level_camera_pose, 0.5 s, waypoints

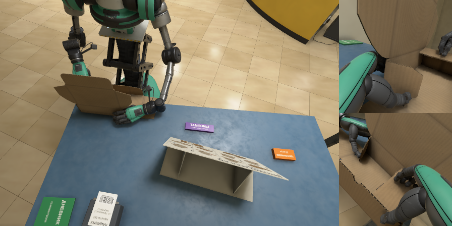R -386 771 628, 17 97 -15, 24 -19 -95, 80, tips 16 0 126, 21 93 126, 4 97 125, -13 94 121, -28 94 107. L -229 828 509, -79 54 27, 54 42 73, 56, tips 24 -14 125, 22 -82 125, 4 -88 125, -13 -98 122, -28 -104 102. Base. Camera 1631, 4 85 52, 100 -4 0
R403693407517597485524481405080t500500500i500500500m500500500r500500500l500500500 L443707377421554527554542573056t500500500i500500500m500500500r500500500l500500500 B500500500

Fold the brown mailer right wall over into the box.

R398694408505600495570493429096t499490498i500509499m500505500r500509501l500507496 L443709378421555527554542573053t489504500i500512499
